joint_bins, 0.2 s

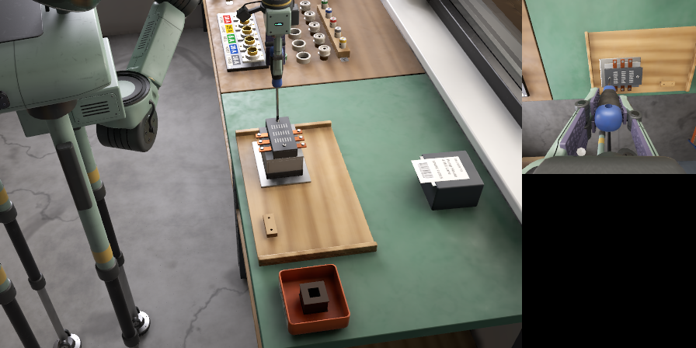R joints -59 115 52 104 52 115 129, 580 -11 273, 0 0 -100, -21 -98 0, 31. Torso joints 601. Base. Camera 219 -1094 1012, 20 69 -69, 96 -30 -1

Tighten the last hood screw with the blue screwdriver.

126 132 128 126 125 127 130 46 128 128 128 128
